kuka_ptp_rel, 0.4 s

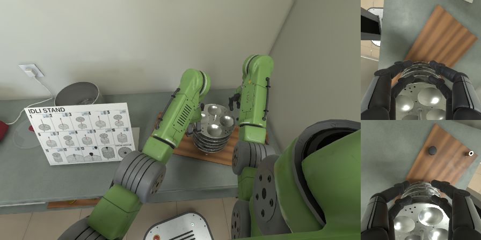R joints 30 -9 76 46 120 146 -90, 460 -429 196, 0 -3 -100, -100 0 0, 42, tips 18 -29 146, 18 29 146, -18 30 146, -18 -29 146. L joints -46 23 53 29 128 135 -4, 458 -187 195, 0 3 -100, 100 1 0, 33, tips 18 25 147, 18 -24 147, -18 -21 146, -18 25 146. Torso joints 776. Base. Camera 102 -26 811, 54 -18 -82, -32 -95 0

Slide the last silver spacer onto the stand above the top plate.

R: PTP_REL {A1 4.93, A2 -4.68, A3 2.84, A4 4.14, A5 -0.59, A6 4.01, A7 3.99}
R: GRIP(44.1)
R: SET_middle({middle_x 0.0, middle_y -1.5, middle_z 1.3})
R: SET_ring({ring_x 0.0, ring_y 1.2, ring_z 1.0})
L: PTP_REL {A1 0.40, A2 -1.24, A3 6.10, A4 -2.09, A5 -3.91, A6 5.31, A7 -4.34}
L: SET_middle({middle_x 0.0, middle_y -2.3, middle_z 0.4})
